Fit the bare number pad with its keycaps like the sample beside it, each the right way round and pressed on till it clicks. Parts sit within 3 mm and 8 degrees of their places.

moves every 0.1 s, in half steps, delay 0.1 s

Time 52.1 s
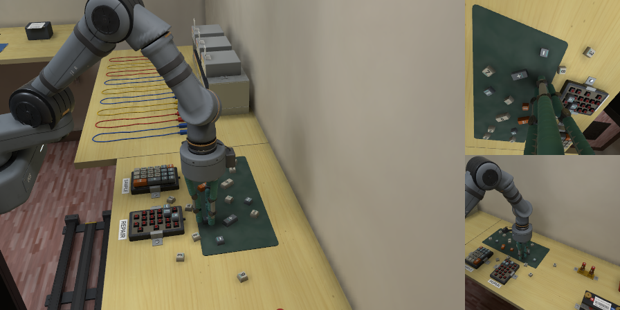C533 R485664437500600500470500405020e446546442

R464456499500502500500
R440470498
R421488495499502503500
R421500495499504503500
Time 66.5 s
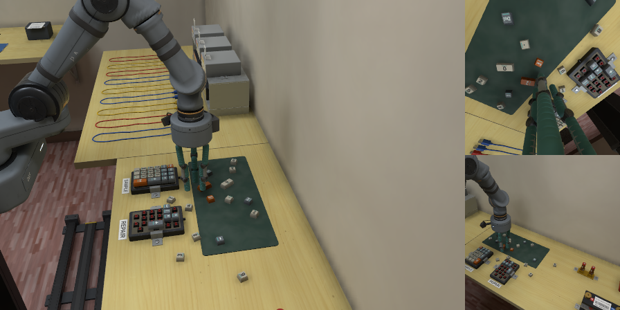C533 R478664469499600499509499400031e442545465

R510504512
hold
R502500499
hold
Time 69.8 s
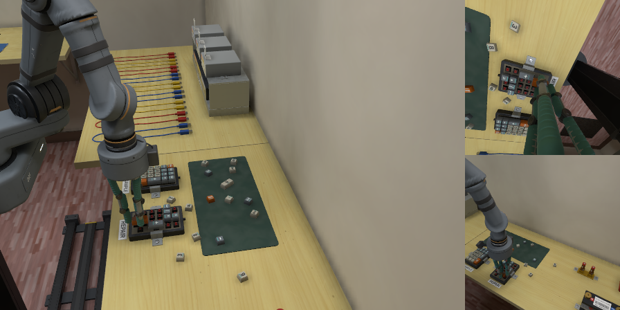C533 R444660427501600500466500406022e420534441

R500500500500500500500
hold
hold
hold
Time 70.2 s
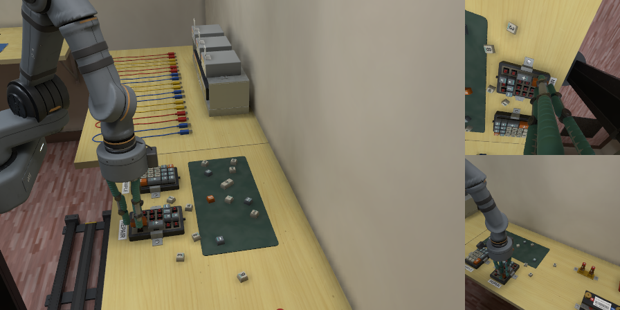C533 R444660427500600500467500406022e420534441

hold
hold
hold
R502500499
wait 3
R500502500
R500504500
R500508500
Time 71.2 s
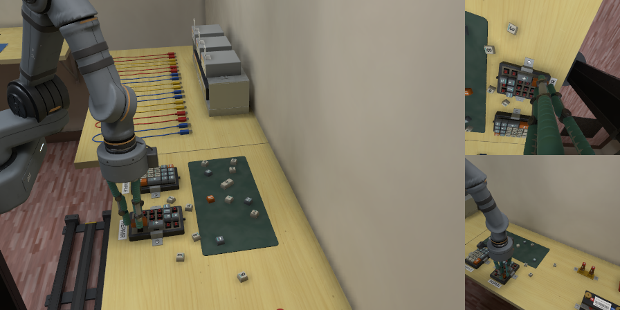C533 R444660427500600500467500406022e420534441

R500512500e504512500
R500512500
R500510500
R500508500
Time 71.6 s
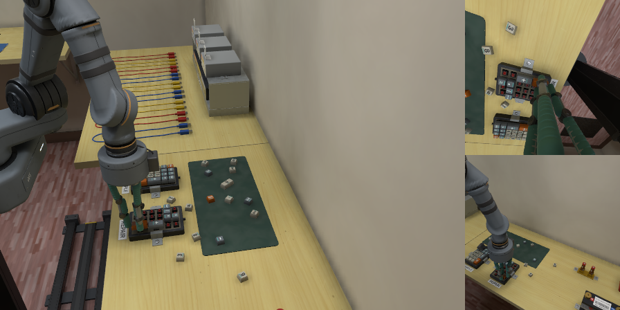C533 R444662427500600500466500406022e422536440

hold
hold
R500500500500500500510
R500500500500500500506
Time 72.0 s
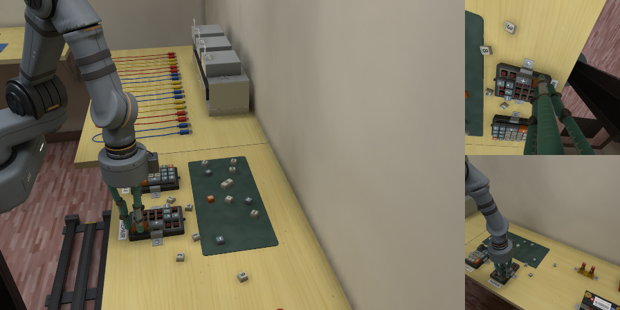C533 R444663427500600500466500406022e422536440

hold
R500500500
hold
R500494500
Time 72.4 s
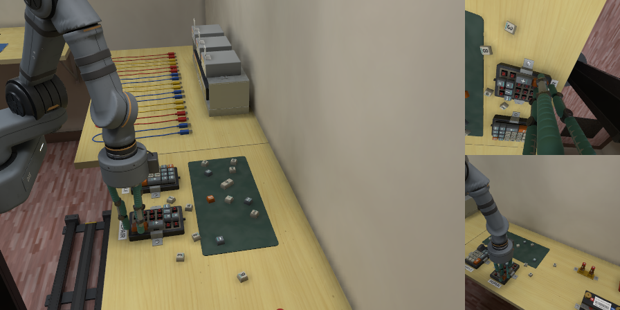C533 R444663427500600500466500406028e422536440

R500486500
hold
hold
hold
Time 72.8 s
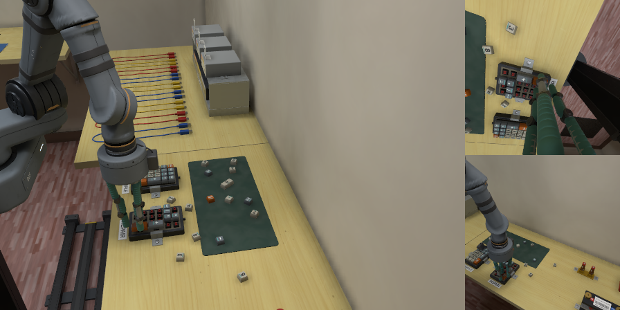C533 R444661427500600500467500406028e421535441

hold
R507500500500500500478
R513500501
R511500502
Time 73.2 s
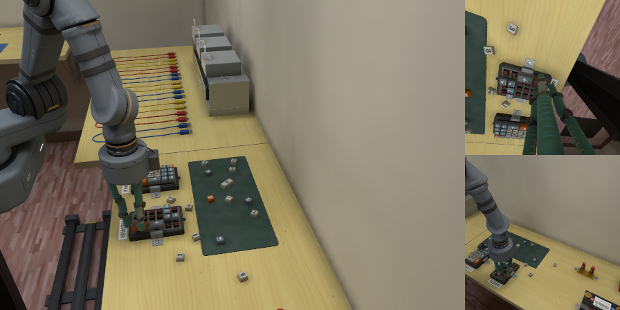C533 R446661427500600500467500406025e422535441

hold
R498504501
R497510499
R500514500
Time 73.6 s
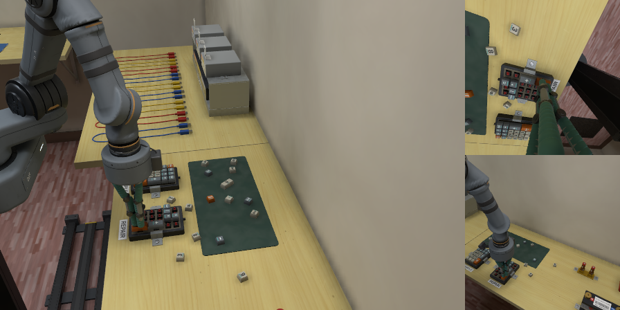C533 R446662427500600500466500406002e422536441

R502514499
R502518499
R502522499
hold
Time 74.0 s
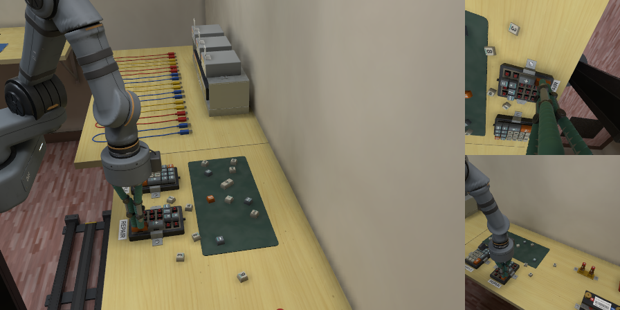C533 R446663427501600500466500406002e423536440

hold
R502504499
R504488502500500500532
R516480514500498500500
R530480533
